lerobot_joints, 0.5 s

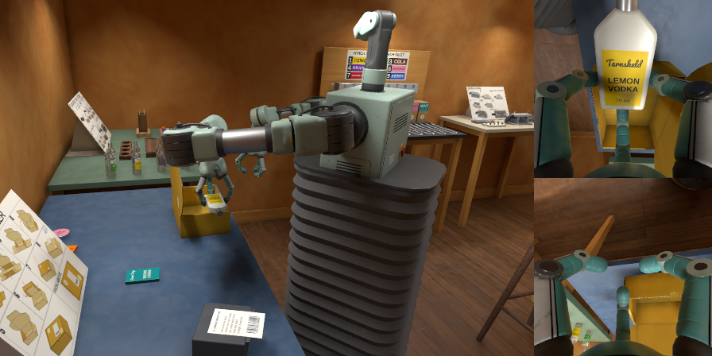R joints 77 33 -87 106 104 -106 9, 504 -131 136, 14 0 -99, -13 99 -2, 44, tips 0 -30 133, 26 15 132, -26 15 133. L joints 81 37 -90 109 114 -105 7, 463 162 138, -1 0 -100, 12 99 0, 54, tips 0 40 145, 33 -19 145, -23 -14 142. Torso joints 424. Base. Camera -293 1081 660, 48 -80 -35, -85 -53 5
{"right_j1.pos": 77.5, "right_j2.pos": 32.7, "right_j3.pos": -86.7, "right_j4.pos": 106.1, "right_j5.pos": 104.3, "right_j6.pos": -105.6, "right_j7.pos": 9.4, "right_grip.pos": 31, "right_thumb_x.pos": 0.0, "right_thumb_y.pos": -29.7, "right_thumb_z.pos": 132.7, "right_index_x.pos": 25.9, "right_index_y.pos": 15.1, "right_index_z.pos": 132.4, "right_middle_x.pos": -26.1, "right_middle_y.pos": 15.0, "right_middle_z.pos": 132.5, "left_j1.pos": 80.6, "left_j2.pos": 37.5, "left_j3.pos": -90.4, "left_j4.pos": 108.6, "left_j5.pos": 114.3, "left_j6.pos": -104.8, "left_j7.pos": 7.5, "left_grip.pos": 38, "left_thumb_x.pos": 0.0, "left_thumb_y.pos": 40.1, "left_thumb_z.pos": 145.3, "left_index_x.pos": 33.3, "left_index_y.pos": -19.2, "left_index_z.pos": 144.6, "left_middle_x.pos": -23.0, "left_middle_y.pos": -13.7, "left_middle_z.pos": 142.4, "t1.pos": 423.8, "forward.pos": 0.0, "left.pos": 0.0, "turn_left.pos": 0.0}

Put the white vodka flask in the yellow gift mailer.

{"right_j1.pos": 77.5, "right_j2.pos": 32.7, "right_j3.pos": -86.7, "right_j4.pos": 106.3, "right_j5.pos": 104.3, "right_j6.pos": -105.6, "right_j7.pos": 9.6, "right_grip.pos": 31, "right_thumb_x.pos": 0.0, "right_thumb_y.pos": -29.6, "right_thumb_z.pos": 132.7, "right_index_x.pos": 26.4, "right_index_y.pos": 14.8, "right_index_z.pos": 132.5, "right_middle_x.pos": -26.0, "right_middle_y.pos": 15.4, "right_middle_z.pos": 133.0, "left_j1.pos": 78.4, "left_j2.pos": 21.0, "left_j3.pos": -87.1, "left_j4.pos": 77.3, "left_j5.pos": 112.4, "left_j6.pos": -104.5, "left_j7.pos": -9.5, "left_grip.pos": 27, "left_thumb_x.pos": 1.0, "left_thumb_y.pos": 24.9, "left_thumb_z.pos": 141.2, "left_index_x.pos": 18.3, "left_index_y.pos": -1.3, "left_index_z.pos": 137.6, "left_middle_x.pos": -21.2, "left_middle_y.pos": -12.2, "left_middle_z.pos": 141.7, "t1.pos": 423.8, "forward.pos": 0.0, "left.pos": 0.1, "turn_left.pos": 0.0}
